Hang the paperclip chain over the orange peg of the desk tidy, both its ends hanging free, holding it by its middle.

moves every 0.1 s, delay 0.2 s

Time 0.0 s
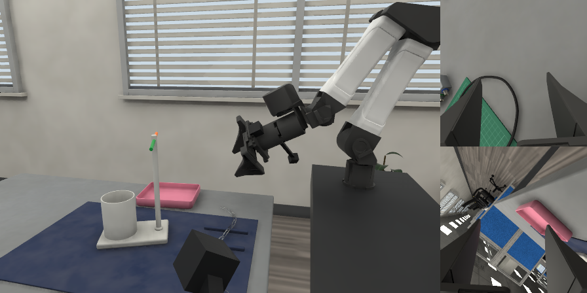C514 R509558428416548526511561421075 L478558275434565537574550545075

hold
R498498494499498499500
R495495486498494497492
R493492475497489493500
R491490464495484490493
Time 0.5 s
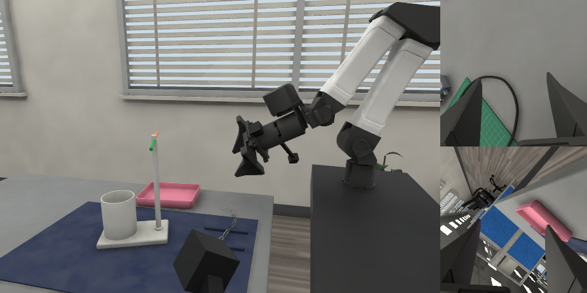C514 R509558427417549526511560421075 L478558275434565537574550545075

R492494456494479486500
R493500451493477481493
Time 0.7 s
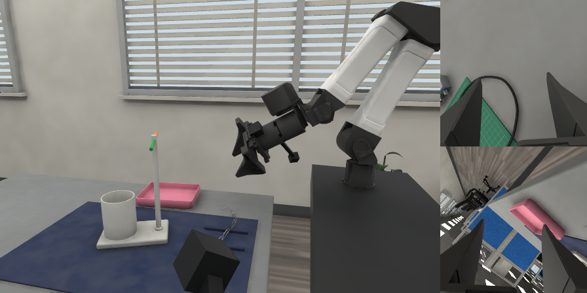C514 R509558424418553521517559421067 L478558275434565537574550545075

R494503448493475479500
R494503447492475478493
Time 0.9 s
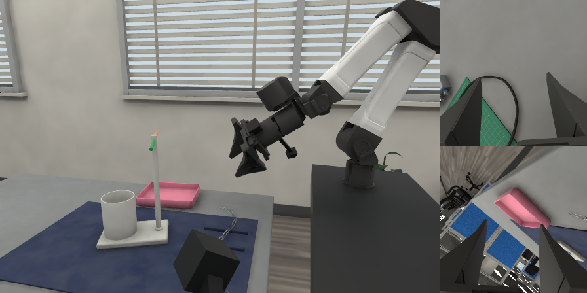C514 R508557417420560510530554421060 L478558275434565537574550545075

R496503446492475479500
R497505444492477480493
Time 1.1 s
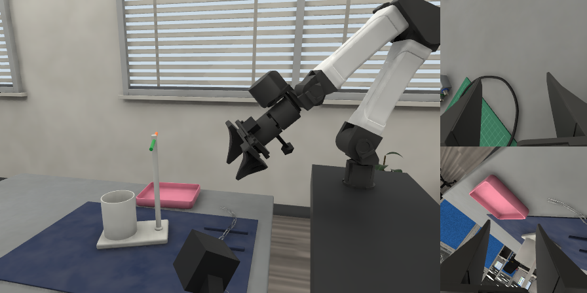C514 R507558409428569497547546425053 L478558275434565537574550545075

R496508442493478480500
R495511441493479480495
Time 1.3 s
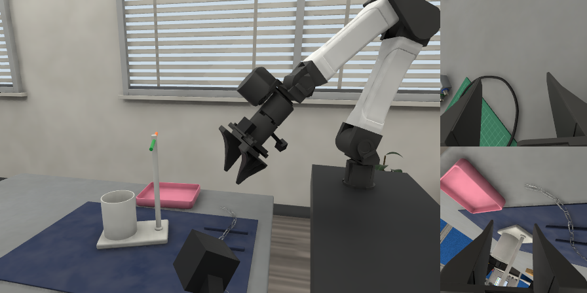C514 R506558400438577483563535431046 L478558275434565537574550545075

R495513444494481481500
R496514450494483484500
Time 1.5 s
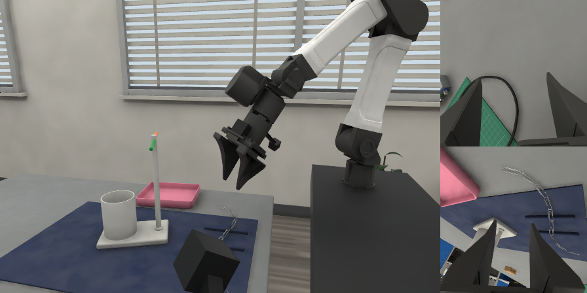C514 R506560391450582473574525438039 L478558275434565537574550545075

R498514460496486487500
R499513470497489489500
